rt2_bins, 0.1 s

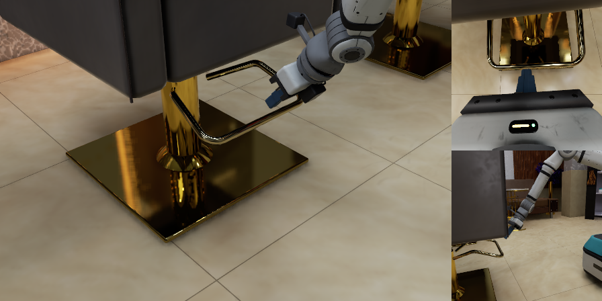R 727 -273 308, 66 8 -75, 6 -100 -5, 0. Camera 93 382 791, 64 -54 -55, -65 -76 -3

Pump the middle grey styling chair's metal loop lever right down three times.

0 134 126 120 128 128 128 254
